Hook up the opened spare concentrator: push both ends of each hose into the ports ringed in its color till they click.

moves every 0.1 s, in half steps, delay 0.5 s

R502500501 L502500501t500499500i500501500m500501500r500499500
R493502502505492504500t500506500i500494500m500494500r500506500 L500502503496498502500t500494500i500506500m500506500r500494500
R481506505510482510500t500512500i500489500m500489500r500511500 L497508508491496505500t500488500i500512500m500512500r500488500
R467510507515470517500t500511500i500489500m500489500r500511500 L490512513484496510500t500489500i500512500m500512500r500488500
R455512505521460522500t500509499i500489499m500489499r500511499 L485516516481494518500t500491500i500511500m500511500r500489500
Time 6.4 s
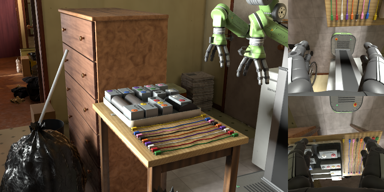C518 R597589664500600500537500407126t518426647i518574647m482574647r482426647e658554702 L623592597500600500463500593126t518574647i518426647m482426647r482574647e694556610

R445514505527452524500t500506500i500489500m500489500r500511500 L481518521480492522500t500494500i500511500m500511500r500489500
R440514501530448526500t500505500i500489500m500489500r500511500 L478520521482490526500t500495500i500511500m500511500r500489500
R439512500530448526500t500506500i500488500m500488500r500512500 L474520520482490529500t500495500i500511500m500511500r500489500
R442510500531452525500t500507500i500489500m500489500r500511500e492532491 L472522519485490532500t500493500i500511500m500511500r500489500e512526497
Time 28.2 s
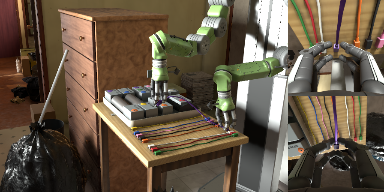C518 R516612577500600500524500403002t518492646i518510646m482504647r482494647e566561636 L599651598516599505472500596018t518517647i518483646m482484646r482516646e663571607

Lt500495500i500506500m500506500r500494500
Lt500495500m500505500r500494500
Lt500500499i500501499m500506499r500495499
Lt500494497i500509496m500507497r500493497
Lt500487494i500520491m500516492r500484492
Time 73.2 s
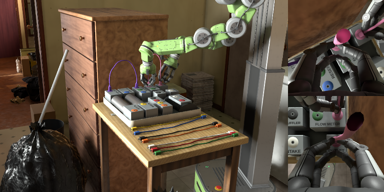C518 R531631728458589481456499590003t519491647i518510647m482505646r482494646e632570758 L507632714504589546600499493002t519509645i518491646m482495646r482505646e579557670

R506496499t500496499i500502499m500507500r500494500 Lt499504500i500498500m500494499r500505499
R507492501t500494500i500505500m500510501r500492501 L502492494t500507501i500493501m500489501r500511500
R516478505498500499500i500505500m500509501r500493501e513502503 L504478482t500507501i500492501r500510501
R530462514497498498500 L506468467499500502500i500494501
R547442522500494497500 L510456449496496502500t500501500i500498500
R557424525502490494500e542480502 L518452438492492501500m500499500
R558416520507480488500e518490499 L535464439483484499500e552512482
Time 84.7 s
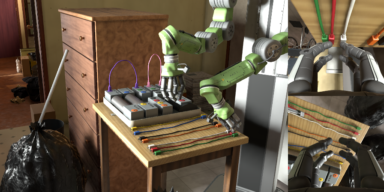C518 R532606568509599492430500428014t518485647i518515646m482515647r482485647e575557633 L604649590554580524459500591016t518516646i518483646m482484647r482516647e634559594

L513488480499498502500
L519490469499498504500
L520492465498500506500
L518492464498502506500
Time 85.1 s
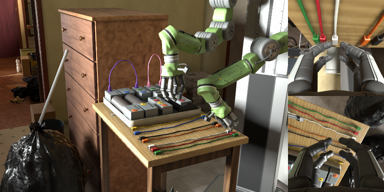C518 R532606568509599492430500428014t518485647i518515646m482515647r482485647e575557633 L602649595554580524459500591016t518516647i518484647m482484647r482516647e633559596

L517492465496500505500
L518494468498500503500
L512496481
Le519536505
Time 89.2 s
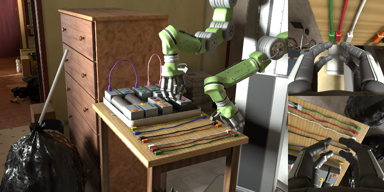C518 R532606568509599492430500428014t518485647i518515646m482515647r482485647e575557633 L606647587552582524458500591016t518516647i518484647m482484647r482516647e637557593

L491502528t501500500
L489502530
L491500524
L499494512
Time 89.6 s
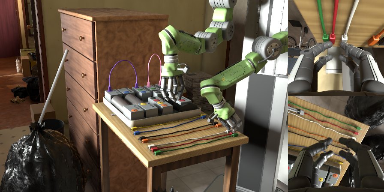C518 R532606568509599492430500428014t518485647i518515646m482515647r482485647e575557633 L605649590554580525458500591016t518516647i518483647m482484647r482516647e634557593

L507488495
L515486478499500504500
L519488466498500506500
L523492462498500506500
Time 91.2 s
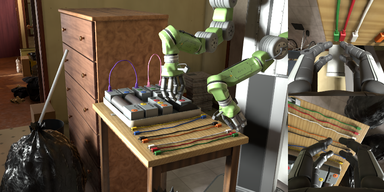C518 R532606568509599492430500428014t518485647i518515646m482515647r482485647e575557633 L608646584549584523457500591016t519516647i518484647m482484647r482516647e641557593

L494512518
L498514509501500498500
L500510510
L497504513
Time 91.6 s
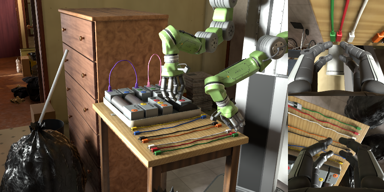C518 R532606568509599492430500428014t518485647i518515646m482515647r482485647e575557633 L606647587552582523458500591016t519516647i518484647m482484647r482516647e638556593

L495502522t500501500
L493502525
L492502527t500502500
L493502522
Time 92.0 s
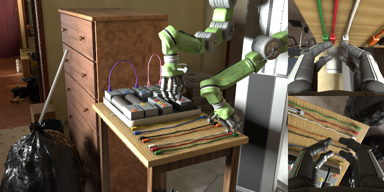C518 R531606568509599492430500428014t518485647i518515646m482515647r482485647e575557633 L605649590554580525458500591015t519515647i518484647m482484647r482516647e633557593

L500494510
L507486495
L513486480499500504500t500499500
L518490468498500506500
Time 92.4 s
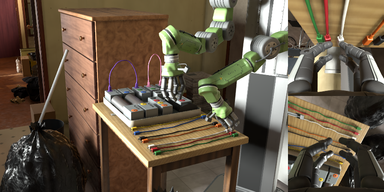C518 R532606568509599492430500428014t518485647i518515646m482515647r482485647e575557633 L603649593554580525458500591015t519515646i518484647m482484647r482516647e632557594

L521492463498500506500
L518492464
L519492466498500503500
L516494470496500505500
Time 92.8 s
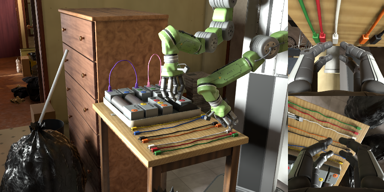C518 R531606568509599492430500428014t518485647i518515646m482515647r482485647e575557633 L602648595554581525458500591016t519517646i518484647m482484647r482516647e632557595

L512496481
hold
hold
hold
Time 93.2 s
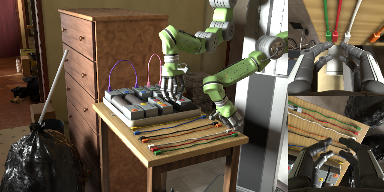C518 R532606568509599492430500428014t518485647i518515646m482515647r482485647e575557633 L606646587551583524458500591015t519516646i518484647m482484647r482516647e638557594

L496502512502500497500
L491504521503500492500
L489506527503500492500
L490508525503500492500
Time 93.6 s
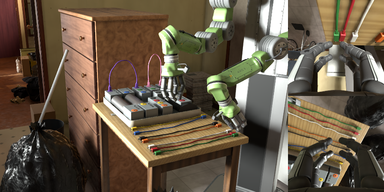C518 R532606568509599492430500428014t518485647i518515646m482515647r482485647e575557633 L608646584549584523458500591015t519516646i518484647m482484647r482516647e641557593

L495512519
L498514509501500498500
L498510509
L496504515
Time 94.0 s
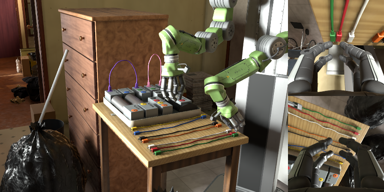C518 R532606568509599492430500428014t518485647i518515646m482515647r482485647e575557633 L606647586552582524458500591015t519516646i518484647m482484647r482516647e638556593

L494502523
L492502529t500501501
L491502531
L493500525
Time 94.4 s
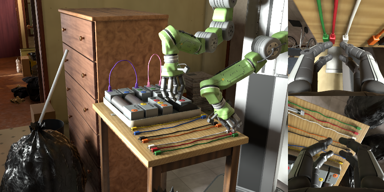C518 R531606568509599492430500428014t518485647i518515646m482515647r482485647e575557633 L605649590555580525458500591015t518515646i518484646m482484647r482516647e633557593

L497492510
L507486495
L512486479499500504500
L519490466498500506500
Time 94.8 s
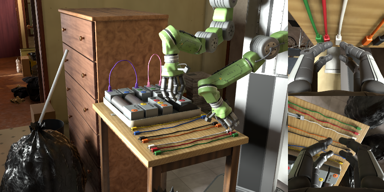C518 R532606568509599492430500428014t518485647i518515646m482515647r482485647e575557633 L603649594555580525458500591016t518516647i518484647m482484647r482516647e631557595

L523492462
L523492462498500503500
L518494464496500505500
L516494467496500505500
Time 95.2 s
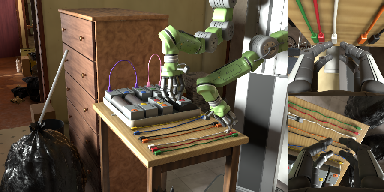C518 R531606569509599492430500428014t518485647i518515646m482515647r482485647e575557633 L602648595554580525458500591016t518516647i518484647m482484647r482516647e631557596

L513496480
hold
hold
L502498501
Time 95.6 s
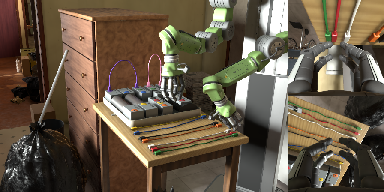C518 R532606568509599492430500428014t518485647i518515646m482515647r482485647e575557633 L606646588551583524458500591016t518516647i518484647m482484647r482516647e637557594

L499498502
L490502503501500498500
L482504506502500497500
L474502507502500497500
L473502509502500497500
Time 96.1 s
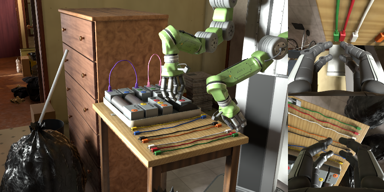C518 R532606568509599492430500428014t518485647i518515646m482515647r482485647e575557633 L607646584550584523458500591016t518516647i518484647m482484647r482516647e640557593

L473504509502500497500
L475506509501500496500
L482514506
L490520503500500500500
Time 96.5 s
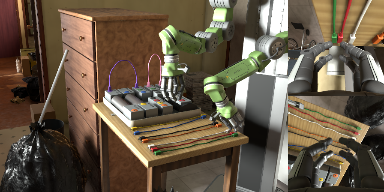C518 R532606568509599492430500428014t518485647i518515646m482515647r482485647e575557633 L605647585551582524458500591016t518516647i518484647m482484647r482516647e637556592

L499522502
L502518501
L501510506
L497504513500500500500
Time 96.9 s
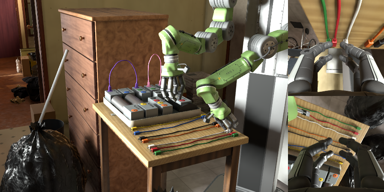C518 R532606568509599492430500428014t518485647i518515646m482515647r482485647e575557633 L599648586554580524458500591016t518516647i518484647m482484647r482516647e628555591

L492500519t500500499
L491498524
L491498524
L495498522
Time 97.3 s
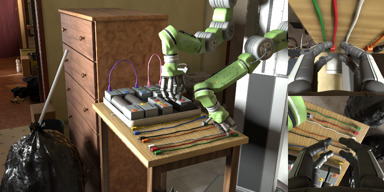C518 R532606568509599492430500428014t518485647i518515646m482515647r482485647e575557633 L598652586554580525458500591016t518516647i518484647m482484647r482516647e624557590

L499492514
L502482504
L512478494500500503500
L523476487
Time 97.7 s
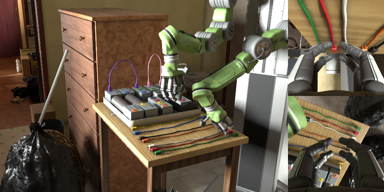C518 R532606568509599492430500428014t518485647i518515646m482515647r482485647e575557633 L596652590554580525458500591015t518516646i518484647m482484647r482516647e622556591

L532482482498500503500
L535488479498500503500
L537492476498500503500
L536492477499500504500
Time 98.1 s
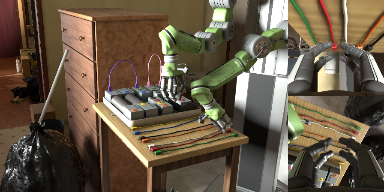C518 R531606568509599492430500428014t518485647i518515646m482515647r482485647e575557633 L595650592554580525459500591016t518516646i518484647m482484647r482516647e622555593

L535492479499500504500
L532494479498500503500
L521496486
hold
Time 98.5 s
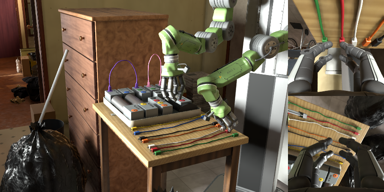C518 R532606568509599492430500428014t518485647i518515646m482515647r482485647e575557633 L601647589552582524458500591016t518516646i518484647m482484647r482516647e631556593

hold
hold
L499510502502502494500
L497520500505502491500
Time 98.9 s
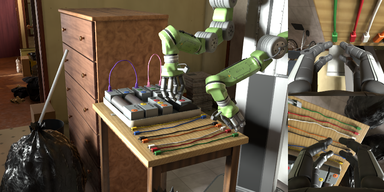C518 R532606568509599492430500428014t518485647i518515646m482515647r482485647e575557633 L607646584549584523458500591016t518516646i518484647m482484647r482516647e639556593

L497526500505500491500
L500526500
L502520501
L503514500
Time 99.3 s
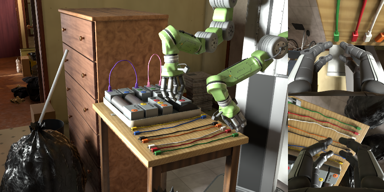C518 R532606568509599492430500428014t518485647i518515646m482515647r482485647e575557633 L607646584550584523458500591016t518516646i518484647m482484647r482516647e640556593

hold
hold
L502500501
Li500499500
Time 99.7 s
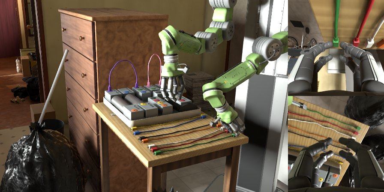C518 R531606568509599492430500428014t518485647i518515646m482515647r482485647e575557633 L607651584555580525459500591016t518516646i518484647m482484647r482516647e633558590

Lt500499501i500502500m500503500r500497500
L503500502t500496501i500504500m500505500r500495500
R503500500 Lm500505500e504508501
L506500502t500495500i500505500m500504500r500496500
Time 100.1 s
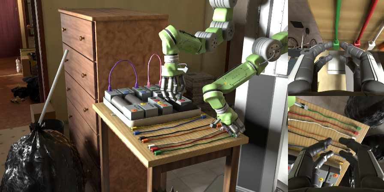C518 R532606569509599491430500428014t518485647i518515646m482515647r482485647e575557633 L607653584554580524459500591015t518516646i518485646m482484647r482516647e633558590

R501500498e497500498 L509502502t500494497i500509496m500508496r500492496e509514502
R501500498e497496498 L509502502t500488494i500518492m500516492r500484492e509514502
R501502498500498500500e498500496 L509498502500500500500t500485492i500522489m500519490r500482490e512514504
R501508493502488504500 L506482502497500508500e536510513
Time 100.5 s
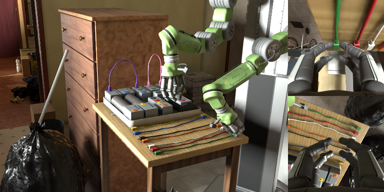C518 R532606568509599492430500428014t518485647i518515646m482515647r482485647e575557633 L607652584554580524459500591012t518514647i518486647m482487647r482513647e633558590

R498518486503474505500 L502462501492500519500t500486494i500520490m500514493r500486493e562506521
R496530476505458509500 L504442501486500530500t500492496i500513494m500507497r500493497
R495542468506448512500 L510430503484498536500t500489495i500517492m500511495r500489495
R494548462506444515500 L513424506483498538500t500487494i500519491m500513493r500487493
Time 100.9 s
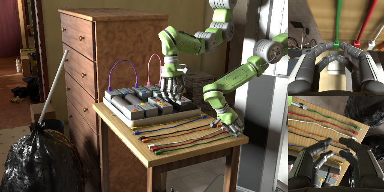C518 R531607568509599492430500428014t518485647i518515646m482515647r482485647e574557633 L607653584554581524459500591009t518513646i518488646m482494644r482506644e635561591

R494550459506442515500 L512424504483498538500t500484493i500521490m500516492r500484492
R494552459503440515500e497506478 L509430505483500538500t500483492i500524488m500518490r500482490e598500534
R494552459500440516500e501500486 L509436505483500538500e592510532
R494552462499440517500e504498488 L509442505484498533500e583512527
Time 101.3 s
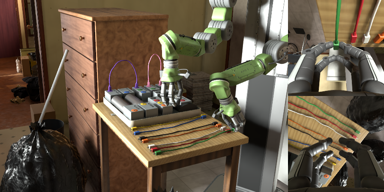C518 R530612564506600496447500415014t518485647i518515646m482515647r482485647e573558629 L607644584541589519459500591009t518513646i518488646m482494644r482506644e647562595

R497550462499440517500 L508446503486498530500
R498556463498440516500 L506452505486500527500
R497558465495442516500 L505460504489500524500
R497562475494456511500 L503474502492498517500
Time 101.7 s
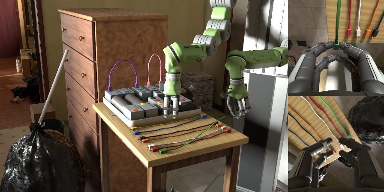C518 R528623556497600501486500401014t518485647i518515646m482515647r482485647e572560622 L608630584514599507458500591008t518512646i518488646m482495644r482505644e669560604

R501558486495474506500 L502486501497500508500
R502540494496488505500 L502494501t501485493i500521490m500515492r500485492
L500496503500500500500t501491496i500514494m500508496r500492496
R502500501 Lt500493497i500510496m500504498r500496498
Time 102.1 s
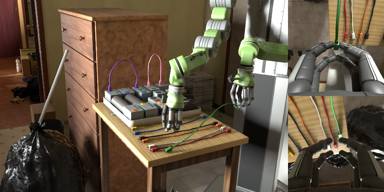C518 R527634548487599497528501404014t518485647i518515646m482515647r482485647e573561617 L609619585493600497457500590008t518512646i518488646m482495644r482505644e685561609

Re499524504 Le497528500
Lr500495498
hold
Re498516499
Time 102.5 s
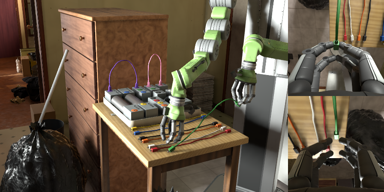C518 R527644545483598492544500410014t518485647i518515646m482515647r482485647e573564616 L609617584488599494457500590008t518512646i518488646m482495644r482505644e690560610

Re497516500
Re497516500 L502500501
R500498503
hold
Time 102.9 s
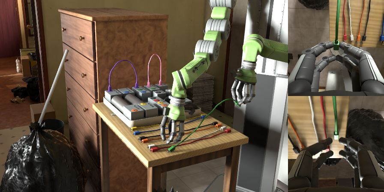C518 R527644545483598492544500410014t518485647i518515646m482515647r482485647e574565616 L609616585487599494457500590009t518513646i518488646m482494644r482506644e690564610

R500498503
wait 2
R503508502e498484493 Le502488501
R506520502499500502500e499486494
R512526501e502496497
R513530506e506510499
R511522506
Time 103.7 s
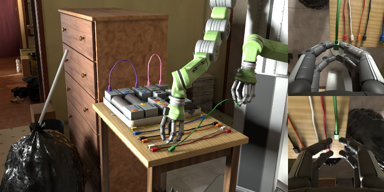C518 R527644545483598492544500410014t518485647i518515646m482515647r482485647e574565617 L609617585488599494457500590009t518513646i518488646m482494644r482506644e690564610

R508516506
R505508504
hold
hold
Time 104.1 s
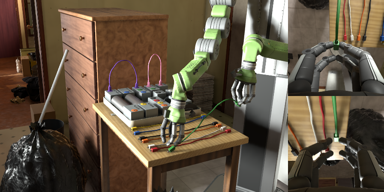C518 R528647545483598491544500410014t518485647i518515646m482515647r482485647e574563616 L609617585488599494457500590009t518513646i518488646m482494644r482506644e690562610

hold
Rt500505500i500495500m500494500r500505500
hold
R502498501t500505500m500494500r500505500
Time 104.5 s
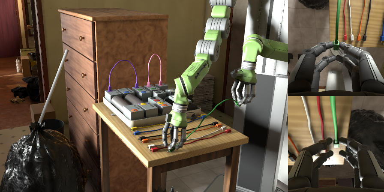C518 R529651546483598491544500410014t518485647i518515646m482515647r482485647e574565616 L609617585488599494457500590009t518513646i518488646m482494644r482506644e690562610

Rt500505500i500495500m500494500r500506500
Rt500501500i500499500m500494500r500506500
Rt500502499i500498499m500497499r500503499
Rt500508496i500489495m500490495r500509495
Rt500515493i500479490m500481489r500518490
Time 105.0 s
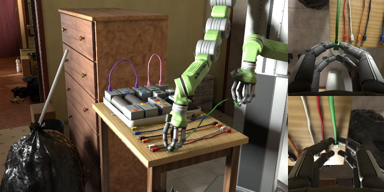C518 R529651546483598491544500410007t519489647i518511647m482511647r482489647e574565616 L609617585488599494457500590009t518513646i518488646m482494644r482506644e690562610

Rt500520490i500473485m500475485r500525485
Rr500524486
R499486504 L502508501501500498500
R497466510502502497500 L500526500502502494500
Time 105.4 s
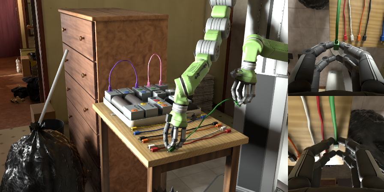C518 R529651546483598491544500410006t519490647i518511647m482507647r482493647e574565616 L609617585488599494457500590009t518513646i518488646m482494644r482506644e690562610

R494440518503506492500 L500548500504504488500
R491418524506508489500 L499566502507504485500
R489404527506510487500 L497576500509504482500i499512495m500507497r500493497
R488398529507510485500 L498580499508504481500t500490496i499515494m500509496r500491496
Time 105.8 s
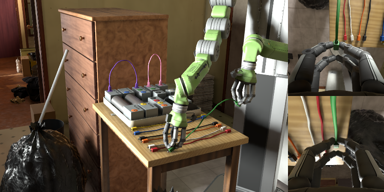C518 R529651546483598491544500410002t519492646i518510646m482505646r482495645e574565616 L609617585488599494457500590009t518513646i518488646m482494644r482506644e690562610

R488400529507510485500 L498580499508504481500t500488495i499517492m500512494r500488494
R489398527506510487500e480464500 L498584499508504481500t500486494i499520491m500514493r500486493e472510491
R491414524507510488500e481468498 L498578499507504485500t500485493i499522489m500516492r500484492
R494438518505506491500 L500564500504504488500t500483492i499524487m500518490r500482490
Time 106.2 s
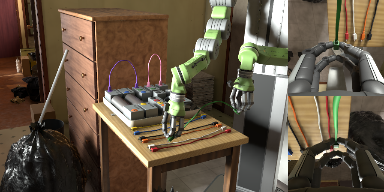C518 R528638549487599494540500408002t519492646i518510646m482505646r482495645e574563619 L609628585497600499459500591009t518513646i518488646m482494644r482506644e686564609

R497466510504504495500 L500542500502502494500i499524487
R501486506502502497500 Li499524488
L502504501t501486494i499520491m500514493r500486493
R503498502 Lt501491496i499512495m500507497r500493497
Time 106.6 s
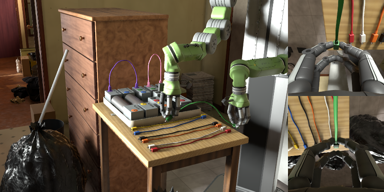C518 R525618555496600498533499406002t519492646i518510646m482505646r482495645e571557621 L609645584511599505462500592008t518512646i518488646m482494644r482505644e675568606

Lt500493497i499510496m500504498r500496498
Li499510496
Li499511496
Li499511496
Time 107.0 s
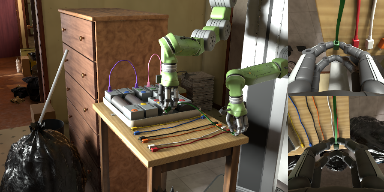C518 R525612557500600500531500405002t519492646i518510646m482505646r482495645e569553620 L609652584515599506463500593008t518512646i518488645m482495644r482505644e670570604

Lt500495498i499508497m500504498r500496498
Lt500498499i500503499m500501499r500499499
L500498500t500501500i500499500m500499500r500501500
Lt500501500i500499500m500499500r500501500
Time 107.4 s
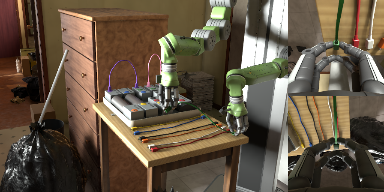C518 R525612557500600500531500405002t519492646i518510646m482505646r482495645e569553620 L609652584515599506463500593009t518513646i518488646m482494644r482506644e670570604

L497498500t500502500i500498500m500498500r500502500
Lt500502500i500498500m500497500r500503500
L497498500t500502500m500498500r500502500
L492494497t500501500m500495501r500505501
L487492494i500499500m500495502r500506502
